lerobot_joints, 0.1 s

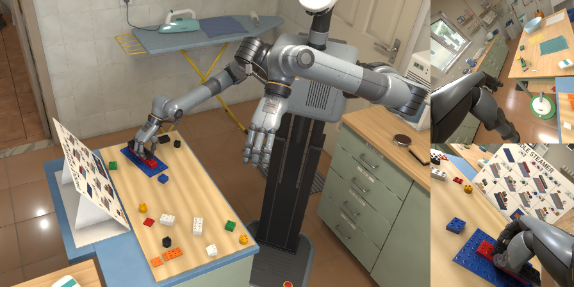R joints -47 23 28 117 40 -46 3, 236 -569 69, 1 3 -100, 88 -47 0, 25, tips 16 24 123, 25 66 125, 6 66 124, -13 42 56. L joints 104 40 -62 75 -107 91 -124, 593 -44 538, 0 0 -100, -100 0 0, 96, tips 17 13 122, 29 -106 123, 6 -107 125, -18 -107 121. Torso joints 830. Camera 1415 114 1191, -75 -25 -62, -35 93 5
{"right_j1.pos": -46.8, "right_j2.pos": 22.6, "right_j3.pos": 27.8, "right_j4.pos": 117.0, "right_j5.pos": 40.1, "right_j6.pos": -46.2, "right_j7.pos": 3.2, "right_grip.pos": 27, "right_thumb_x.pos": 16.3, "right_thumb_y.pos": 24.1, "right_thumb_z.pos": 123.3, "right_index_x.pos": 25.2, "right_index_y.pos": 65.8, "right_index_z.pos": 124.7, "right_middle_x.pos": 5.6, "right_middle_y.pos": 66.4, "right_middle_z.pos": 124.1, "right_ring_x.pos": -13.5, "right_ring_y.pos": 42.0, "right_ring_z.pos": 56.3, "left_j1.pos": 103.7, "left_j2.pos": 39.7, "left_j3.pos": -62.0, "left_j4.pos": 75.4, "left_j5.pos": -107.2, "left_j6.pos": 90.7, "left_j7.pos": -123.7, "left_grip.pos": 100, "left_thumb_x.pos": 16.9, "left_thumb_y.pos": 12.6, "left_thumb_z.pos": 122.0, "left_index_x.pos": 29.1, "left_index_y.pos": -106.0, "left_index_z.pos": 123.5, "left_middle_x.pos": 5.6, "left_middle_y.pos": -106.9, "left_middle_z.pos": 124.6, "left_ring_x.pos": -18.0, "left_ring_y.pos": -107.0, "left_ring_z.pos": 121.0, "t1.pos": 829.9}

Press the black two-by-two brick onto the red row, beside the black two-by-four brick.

{"right_j1.pos": -46.7, "right_j2.pos": 22.5, "right_j3.pos": 27.6, "right_j4.pos": 116.7, "right_j5.pos": 39.9, "right_j6.pos": -46.1, "right_j7.pos": 3.1, "right_grip.pos": 11, "right_thumb_x.pos": 20.6, "right_thumb_y.pos": 55.7, "right_thumb_z.pos": 112.4, "right_index_x.pos": 24.3, "right_index_y.pos": 48.1, "right_index_z.pos": 118.8, "right_middle_x.pos": 5.6, "right_middle_y.pos": 52.7, "right_middle_z.pos": 118.9, "right_ring_x.pos": -13.4, "right_ring_y.pos": 42.1, "right_ring_z.pos": 56.2, "left_j1.pos": 103.7, "left_j2.pos": 39.7, "left_j3.pos": -62.0, "left_j4.pos": 75.4, "left_j5.pos": -107.2, "left_j6.pos": 90.7, "left_j7.pos": -123.7, "left_grip.pos": 100, "left_thumb_x.pos": 16.8, "left_thumb_y.pos": 12.6, "left_thumb_z.pos": 122.0, "left_index_x.pos": 29.1, "left_index_y.pos": -106.0, "left_index_z.pos": 123.5, "left_middle_x.pos": 5.6, "left_middle_y.pos": -106.9, "left_middle_z.pos": 124.6, "left_ring_x.pos": -18.0, "left_ring_y.pos": -107.0, "left_ring_z.pos": 121.0, "t1.pos": 829.9}
